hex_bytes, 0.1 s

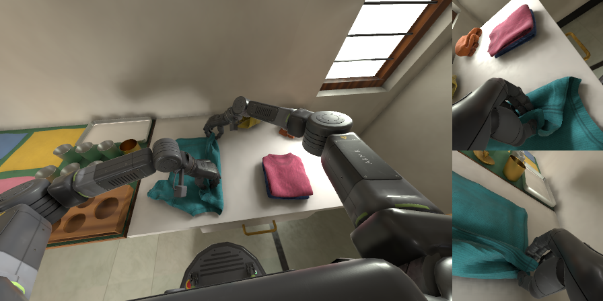R -58 525 523, -13 99 3, -97 -14 21, 18, tips 16 34 122, 21 66 124, 4 68 124, -13 65 122, -27 67 109. L -68 521 259, -8 100 -3, -95 -9 -31, 14, tips 15 -37 123, 21 -66 125, 4 -66 125, -12 -63 121, -28 -66 110. Base. Head -8 48. Camera 1380, 0 77 64, 100 -1 0

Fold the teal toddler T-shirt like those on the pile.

800800800800800800D557F47CA81180080E8118007F37FD8007E88007FF7E9800800800800800800800D1C80181880C8008008008008008008008008007FE80C800800800800800800
